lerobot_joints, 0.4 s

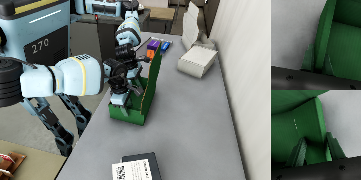R joints 108 25 -107 89 85 -63 61, 541 -90 67, 17 13 -98, 11 -99 -11, 42. L joints 101 29 -109 103 53 -69 91, 521 124 25, 43 4 -90, 9 -100 0, 9. Torso joints 477. Base. Camera 756 -536 600, -29 70 -65, 92 38 1
{"right_j1.pos": 107.9, "right_j2.pos": 25.3, "right_j3.pos": -106.8, "right_j4.pos": 89.4, "right_j5.pos": 84.9, "right_j6.pos": -62.8, "right_j7.pos": 60.6, "right_grip.pos": 38, "left_j1.pos": 101.4, "left_j2.pos": 29.3, "left_j3.pos": -108.6, "left_j4.pos": 103.4, "left_j5.pos": 53.1, "left_j6.pos": -68.9, "left_j7.pos": 91.3, "left_grip.pos": 8, "t1.pos": 477.1, "forward.pos": 0.0, "left.pos": 0.0, "turn_left.pos": 0.0}

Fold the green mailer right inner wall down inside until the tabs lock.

{"right_j1.pos": 108.1, "right_j2.pos": 24.9, "right_j3.pos": -112.0, "right_j4.pos": 96.4, "right_j5.pos": 67.0, "right_j6.pos": -60.7, "right_j7.pos": 75.8, "right_grip.pos": 24, "left_j1.pos": 100.9, "left_j2.pos": 29.2, "left_j3.pos": -109.0, "left_j4.pos": 103.1, "left_j5.pos": 52.2, "left_j6.pos": -68.6, "left_j7.pos": 91.8, "left_grip.pos": 0, "t1.pos": 476.2, "forward.pos": 0.2, "left.pos": -0.1, "turn_left.pos": 0.0}
